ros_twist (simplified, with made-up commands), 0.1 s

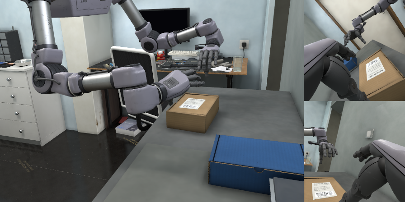R 480 -111 1020, 3 82 -58, 51 48 71, 96, tips 15 -12 123, 26 105 124, 5 106 125, -16 107 122, -40 102 103. L 479 191 1008, 7 -49 -87, -3 87 -50, 96, tips 15 11 123, 26 -103 125, 5 -105 125, -16 -106 122, -40 -101 104. Base. Camera 769 -923 1297, -42 84 -34, 90 43 -5

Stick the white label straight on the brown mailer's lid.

right_twist: {linear: {x: 0.000, y: 0.000, z: 0.000}, angular: {x: 0.00, y: 0.00, z: 0.00}}
right_gripper: {position: 0.096}
right_thumb: {thumb_x: 0.000, thumb_y: 0.000, thumb_z: 0.000}
right_index: {index_x: 0.000, index_y: 0.000, index_z: 0.000}
right_middle: {middle_x: 0.000, middle_y: 0.000, middle_z: 0.000}
right_ring: {ring_x: 0.000, ring_y: 0.000, ring_z: 0.000}
right_little: {little_x: 0.000, little_y: 0.000, little_z: 0.000}
left_twist: {linear: {x: -0.010, y: 0.173, z: 0.118}, angular: {x: 0.00, y: 0.00, z: 0.00}}
left_gripper: {position: 0.095}
left_thumb: {thumb_x: 0.000, thumb_y: 0.000, thumb_z: 0.000}
left_index: {index_x: 0.000, index_y: 0.000, index_z: 0.000}
left_middle: {middle_x: 0.000, middle_y: 0.000, middle_z: 0.000}
left_ring: {ring_x: 0.000, ring_y: 0.000, ring_z: 0.000}
left_little: {little_x: 0.000, little_y: 0.000, little_z: 0.000}
cmd_vel: {linear: {x: 0.000, y: 0.000}, angular: {z: 0.00}}
